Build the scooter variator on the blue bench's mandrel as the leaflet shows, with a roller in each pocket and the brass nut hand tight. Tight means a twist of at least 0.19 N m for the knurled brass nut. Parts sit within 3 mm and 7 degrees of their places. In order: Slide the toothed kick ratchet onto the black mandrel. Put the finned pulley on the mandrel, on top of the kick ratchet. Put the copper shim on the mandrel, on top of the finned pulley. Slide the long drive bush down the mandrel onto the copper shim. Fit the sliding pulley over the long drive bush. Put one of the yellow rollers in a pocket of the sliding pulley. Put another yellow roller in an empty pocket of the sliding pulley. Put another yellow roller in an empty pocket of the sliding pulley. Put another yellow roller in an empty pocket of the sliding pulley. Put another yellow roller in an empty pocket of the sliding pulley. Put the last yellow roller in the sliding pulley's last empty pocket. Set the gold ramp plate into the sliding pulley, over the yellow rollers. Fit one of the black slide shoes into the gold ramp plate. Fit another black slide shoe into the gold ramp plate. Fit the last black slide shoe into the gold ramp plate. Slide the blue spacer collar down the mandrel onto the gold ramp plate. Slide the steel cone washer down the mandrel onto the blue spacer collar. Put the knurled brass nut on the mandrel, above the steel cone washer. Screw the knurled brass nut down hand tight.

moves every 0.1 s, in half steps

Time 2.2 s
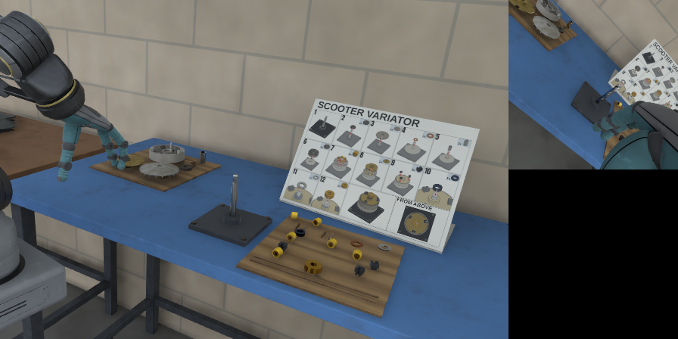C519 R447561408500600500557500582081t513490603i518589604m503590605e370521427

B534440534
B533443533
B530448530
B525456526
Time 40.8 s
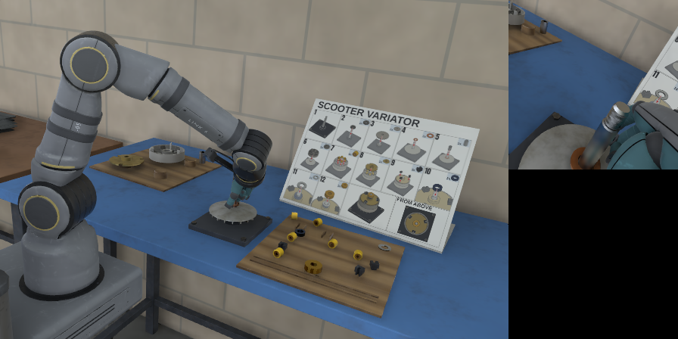C519 R500601474467593515544501590013t514521591i515556592m505537556e440522427

hold
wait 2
Ri500498499
Rt500501500i500500501
Rt500499500i500501500
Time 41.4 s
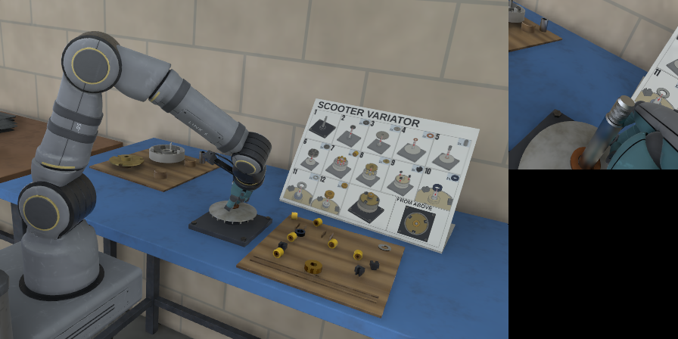C519 R500602474467593515544501590013t514521591i515556592m505537556e440522427

Rt500498500i500502500
Rt500496500i500503500
Ri500504500
Rt499496500i499508500m500500503
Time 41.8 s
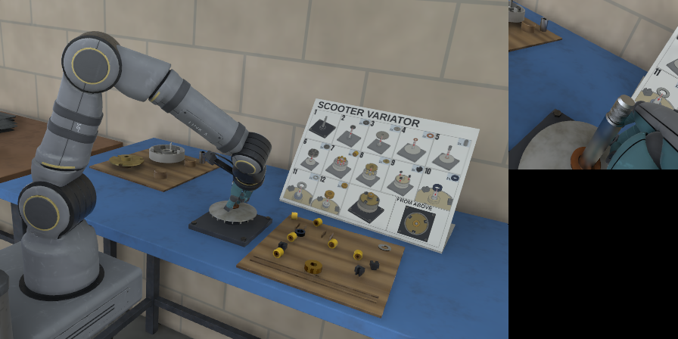C519 R500602474467593515544501590017t514518591i515558592m505537556e440522427

Rm500500504
Ri499503500m500500505
Rm500500504
R504492499
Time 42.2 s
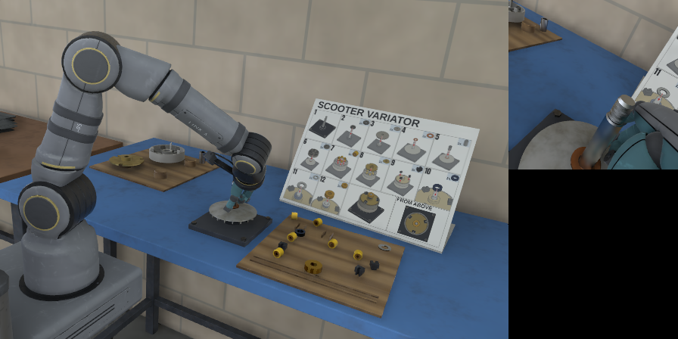C519 R500602474467593515544501590023t513515591i514564592m505536561e440522427

R509478497
R512468496
R515462494
R512468496
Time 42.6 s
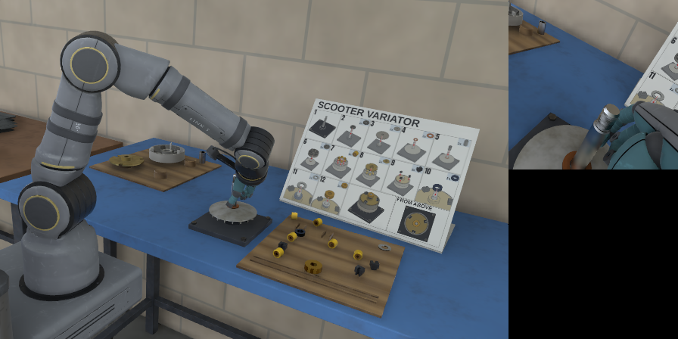C519 R502598473467593515544501590022t513515591i514564592m505536562e439522427

hold
hold
R502496501
hold
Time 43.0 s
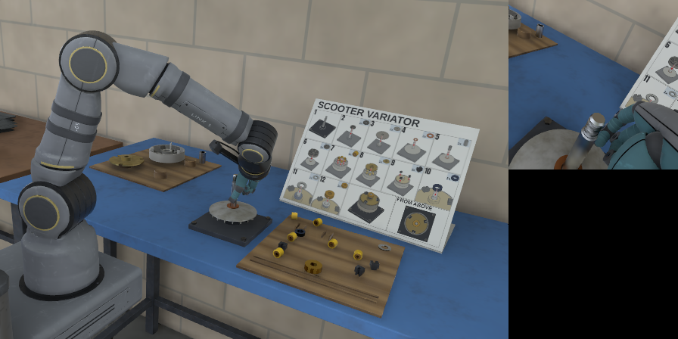C519 R503595473467593515544501590022t513515591i514564592m505536562e439522427

hold
Rt500500501i499501501
Rt501497506i499506507
Rt501488512i499515512
Rt502479512i500520511
Rt500479506i501516505
